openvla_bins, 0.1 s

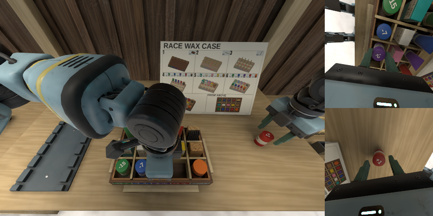R 372 88 403, 0 68 73, 26 71 -66, 55. L -5 152 320, 0 68 73, 0 -73 68, 35. Base. Head 0 47. Camera 423, 0 -68 -73

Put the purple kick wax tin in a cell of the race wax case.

128 130 130 128 128 128 127 128 131 131 128 128 128 76 128 128 128 128 128
